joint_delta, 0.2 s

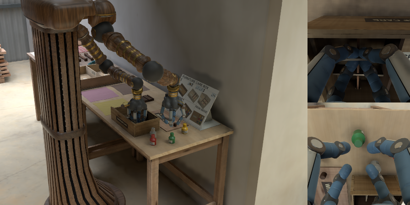R joints 86 77 -124 119 60 -69 -92, 449 -437 998, 0 0 -100, -71 71 0, 50, tips 0 -35 179, 35 0 179, 0 35 179, -35 0 179. L joints 9 34 -96 99 34 -94 46, 346 -176 913, 0 0 -100, -71 71 0, 6, tips 0 13 177, 12 1 178, -1 -13 177, -13 -1 178. Torso joints 599. Base. Camera -843 -2199 2045, 50 77 -39, 84 -54 1

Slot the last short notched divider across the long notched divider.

R500500500500500500500501t500500500i500500500m500500500r500500500 L500498498494497507497494t498489493i487490492m507514491r516509490 B500500500
